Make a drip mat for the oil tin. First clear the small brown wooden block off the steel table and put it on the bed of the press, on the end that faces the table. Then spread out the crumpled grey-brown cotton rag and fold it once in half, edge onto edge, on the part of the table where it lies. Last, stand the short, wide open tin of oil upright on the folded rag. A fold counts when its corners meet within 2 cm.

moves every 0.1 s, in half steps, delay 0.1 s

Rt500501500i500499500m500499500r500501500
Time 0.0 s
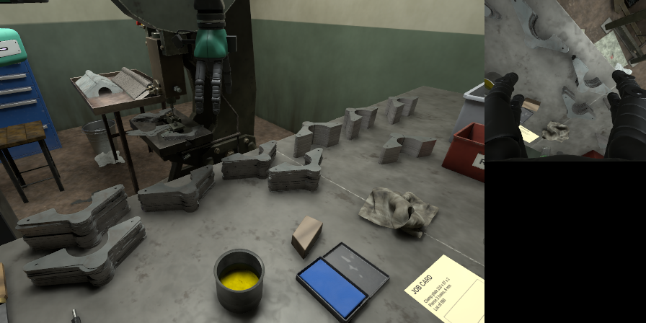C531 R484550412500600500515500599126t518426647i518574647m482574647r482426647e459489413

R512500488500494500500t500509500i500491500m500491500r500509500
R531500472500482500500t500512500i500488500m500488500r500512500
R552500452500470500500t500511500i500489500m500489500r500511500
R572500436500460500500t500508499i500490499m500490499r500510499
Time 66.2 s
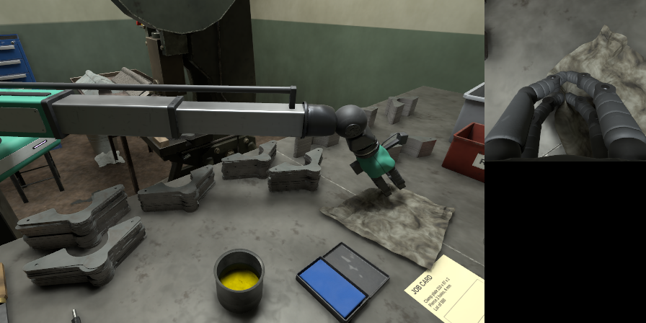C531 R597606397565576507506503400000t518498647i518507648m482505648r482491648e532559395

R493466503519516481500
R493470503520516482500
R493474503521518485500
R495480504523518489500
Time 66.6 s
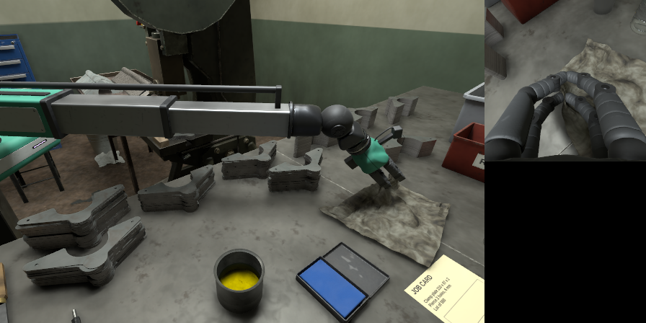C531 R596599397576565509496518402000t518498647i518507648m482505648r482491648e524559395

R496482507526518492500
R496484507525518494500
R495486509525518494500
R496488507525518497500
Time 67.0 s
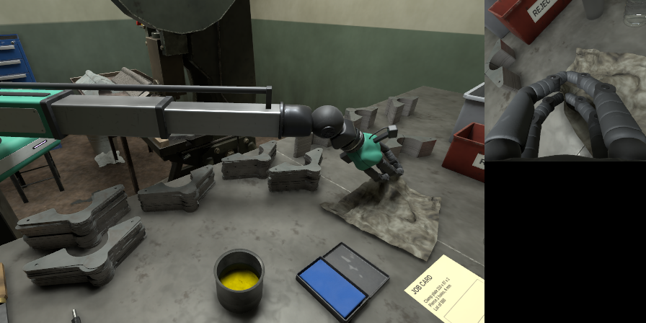C531 R595595399581558509484537409000t518498647i518507648m482505648r482491648e520559396

R496490507527518498500
R495488509527518498500
R495488509525516497500
R496490507525516497500
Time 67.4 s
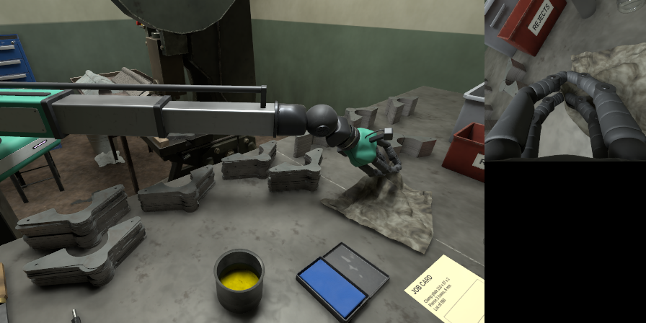C531 R594592400583555509473555421000t518498647i518507648m482505648r482491648e518558397

R497494505521512496500
R497494505513508498500
R499498502505504499500
hold
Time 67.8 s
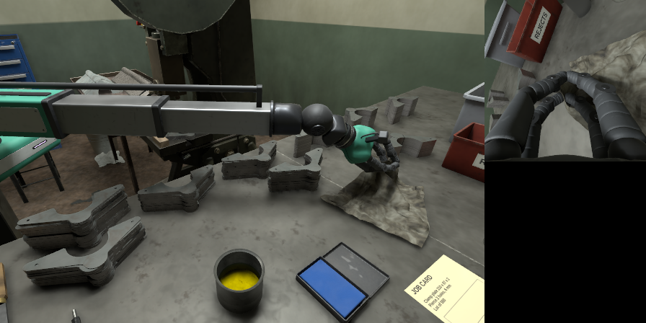C531 R594590401585552509468565432000t518498647i518507648m482505648r482491648e516559398

hold
hold
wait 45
R496504507498494503500
R492508514494488506500
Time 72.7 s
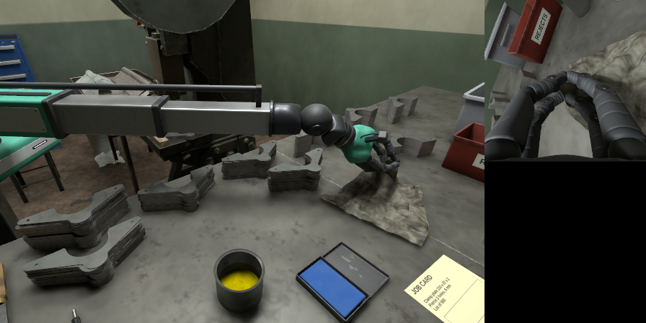C531 R594591402585552510468565431000t518498647i518507648m482505648r482491648e516559398

R486510519491482506500
R483514525490476505500
R482516526490474505500
R484514526490474505500
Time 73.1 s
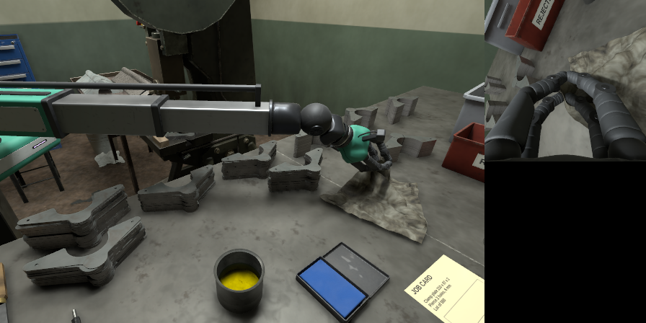C531 R590594406580556519477559423000t518498647i518507648m482505648r482491648e516559398

R483512525487474506500
R484514523487474506500
R486514522488474504500
R489514519486474503500
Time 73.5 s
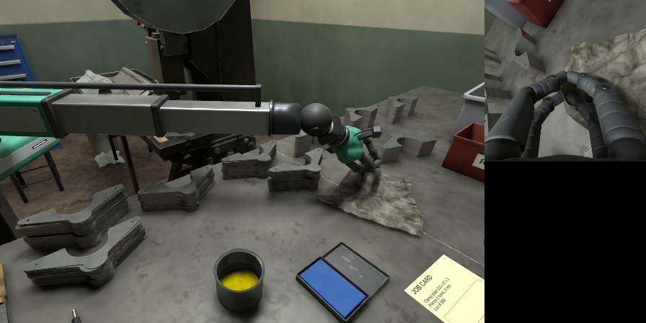C531 R586596412573562528491550414000t518498647i518507648m482505648r482491648e517558397

R489514519486474503500
R489514519486474503500
R490514517486474501500
R490512517486474501500
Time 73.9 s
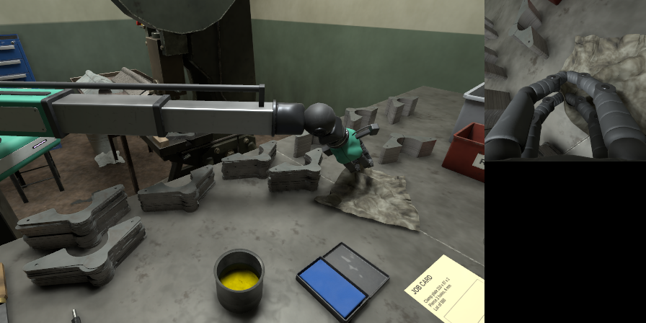C531 R584600417566567535508540409000t518498647i518507648m482505648r482491648e519559398

R490512517487474502500
R490510517487476502500
R492508514490480501500
R495506509495486501500
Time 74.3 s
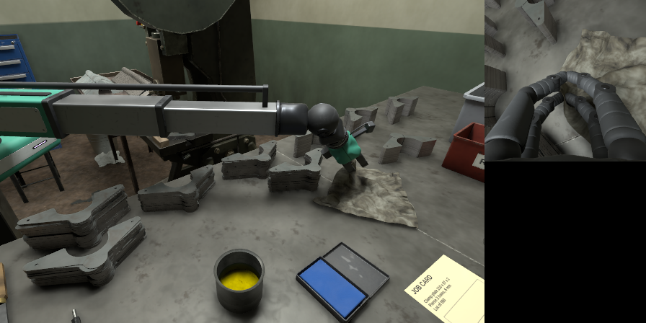C531 R581602420558571540525531408000t518498647i518507648m482505648r482491648e521559398

R498502503497494501500
hold
R500500500
hold
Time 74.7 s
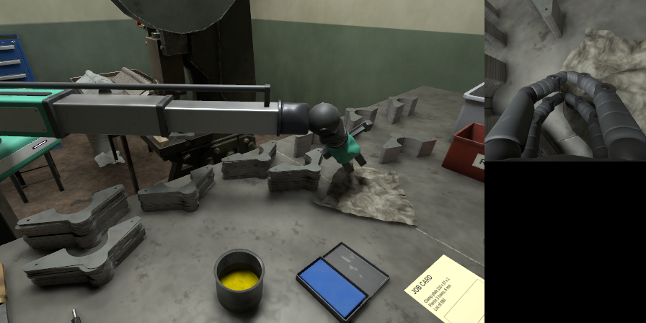C531 R581603421556572541529530409000t518498647i518507648m482505648r482491648e521559398

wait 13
R502490497503504495500
R504480490507508488500
R504468486509514482500
R506458483512518477500
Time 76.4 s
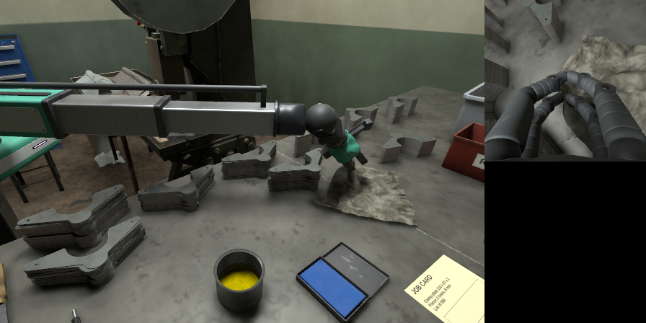C531 R582599419565565540526531409000t518498647i518507648m482505648r482491648e517559397

R506454478515518476500
R509452473515518476500
R512452472512520477500
R513452471510522476500
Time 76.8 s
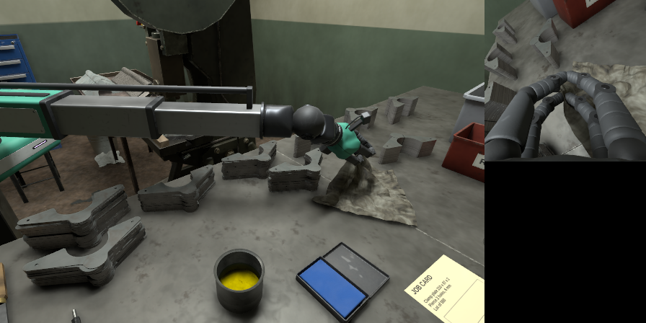C531 R584588414580548536519537409000t518498647i518507648m482505648r482491648e510559395

R515452467509522477500
R514454466508520479500
R511464474506516483500
R508476484506510487500
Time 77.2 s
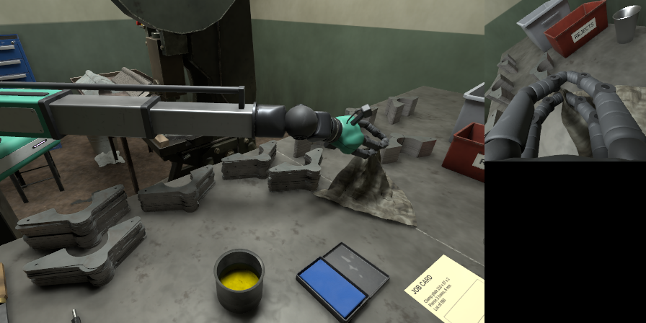C531 R587578407591532525511540409000t518498647i518507648m482505648r482491648e506558394

R505486491502504492500
hold
hold
hold
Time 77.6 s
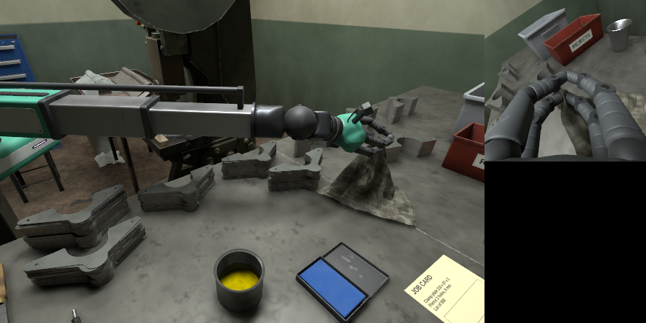C531 R588576405593529524511540409000t518498647i518507648m482505648r482491648e506558394

hold
hold
hold
hold
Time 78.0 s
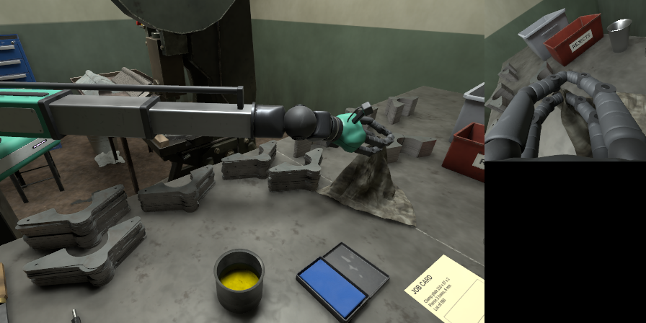C531 R588576405593529524511540409000t518498647i518507648m482505648r482491648e506558394

hold
hold
hold
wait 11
R500506496507504504500
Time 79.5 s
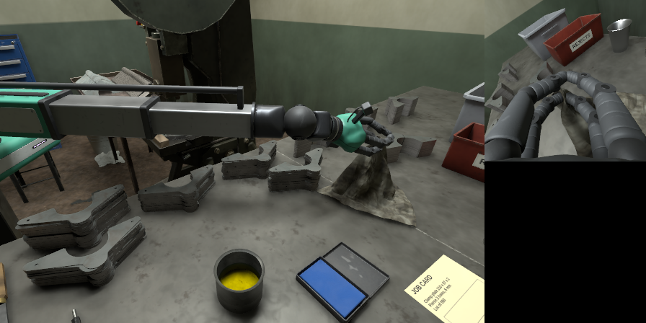C531 R588576405593529524511540409000t518498647i518507648m482505648r482491648e506558394

R504514490513508510500
R508520484518510513500
R510524480520514517500
R509526473519516519500
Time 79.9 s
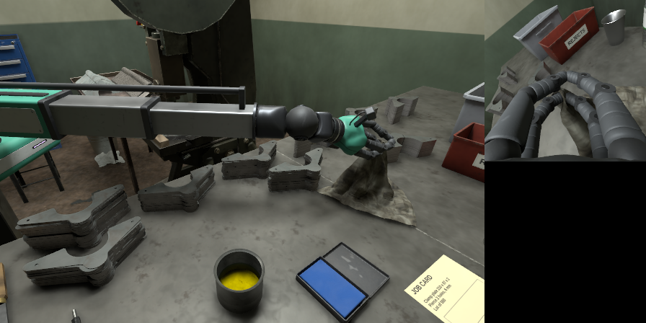C531 R589580403591534521501550414000t518498647i518507648m482505648r482491648e508559393

R511524467517516518500
R512524461516514517500
R512524461511510516500
R513522459506508513500
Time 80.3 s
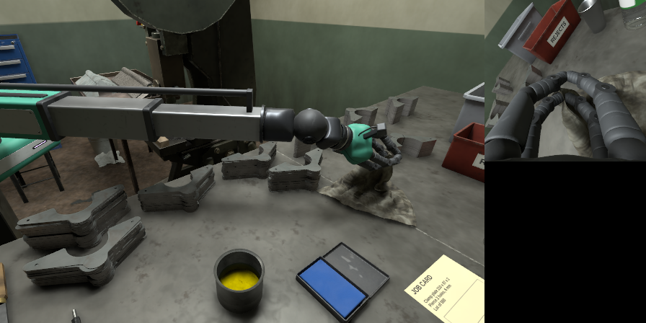C531 R592586395589543516485560422000t518498647i518507648m482505648r482491648e513559388

R513520459504508512500
R511514467504508509500
R506510478503506507500
R502506489
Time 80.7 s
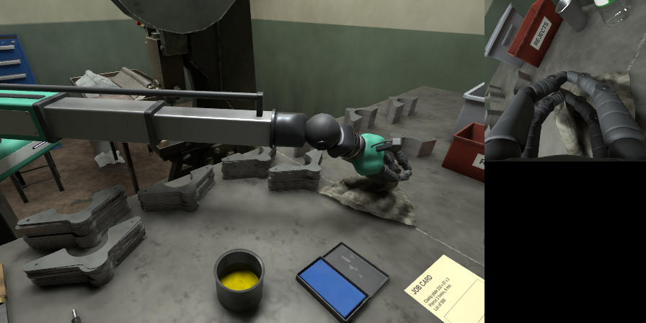C531 R594589387586550513476561425000t518498647i518507648m482505648r482491648e517559383

R500502496499500502500
R500500500
hold
hold
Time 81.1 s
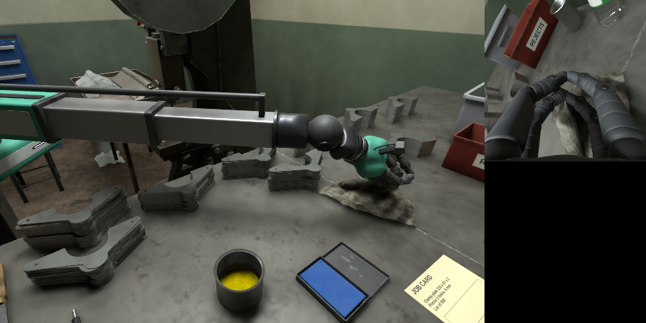C531 R594590386585551513475561425000t518498647i518507648m482505648r482491648e517559383

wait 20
R501506498502502504500
R502512497504504509500
R503518495504504512500
R502522492505504515500
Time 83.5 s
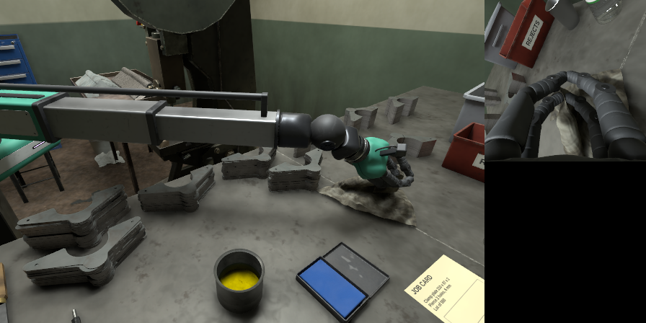C531 R594592386582555512470561427000t518498647i518507648m482505648r482491648e519558382

R503528495504504516500
R502528501502504515500
R502526508501502514500
R501524510500502516500
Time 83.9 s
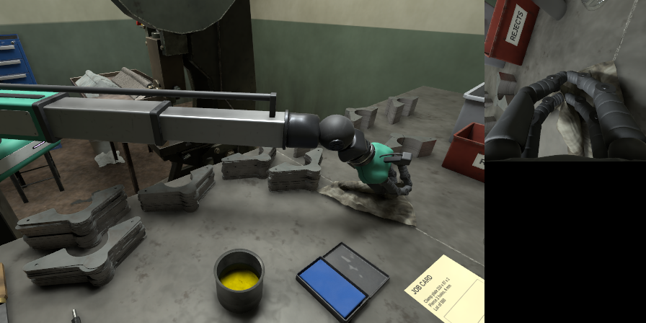C531 R595598386576564511461559429000t518498647i518507648m482505648r482491648e523559383

R502518508499502513500
R500512507499500509500
hold
hold
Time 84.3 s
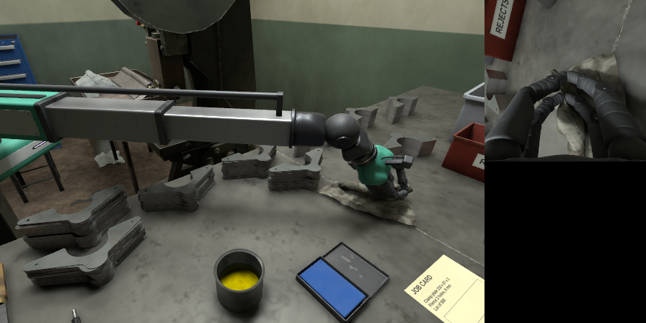C531 R595602387571569511457555429000t518498647i518507648m482505648r482491648e526559384

R500500500499500502500
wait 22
Rm500460471
Rt500519488i500469480m500469479r500533479
Rt500498496i500493493m500493492r500509492
Rt500480500i500514499m500516498r500487498
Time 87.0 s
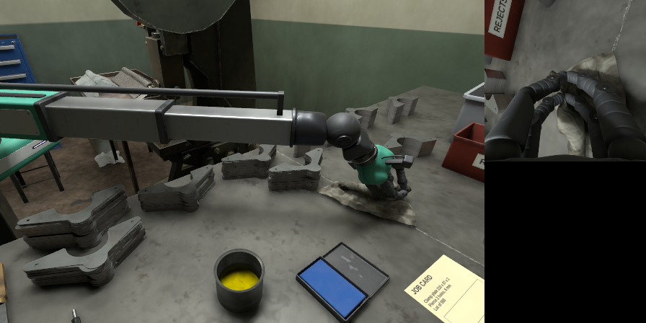C531 R595602387571570510456555429000t518497647i518507648m482505648r482491648e526559384

Rt500483500i500520500m500521499r500482499
Rt500482502m500523501r500480501
Rt500491500m500512500r500490500
Rm500503500r500497500
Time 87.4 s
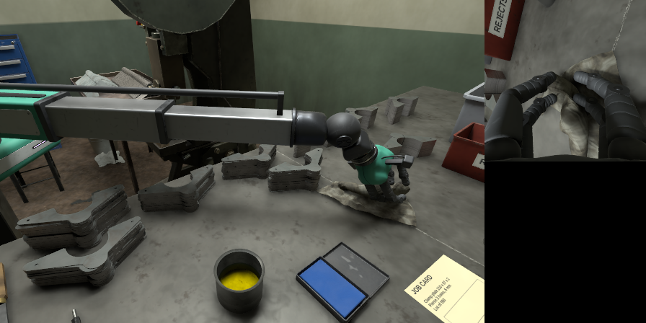C531 R595602387571570510456555429031t518477647i518524647m482526646r482474647e526559384

Ri500501500
Rr500501500
hold
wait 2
R500490500495498492500
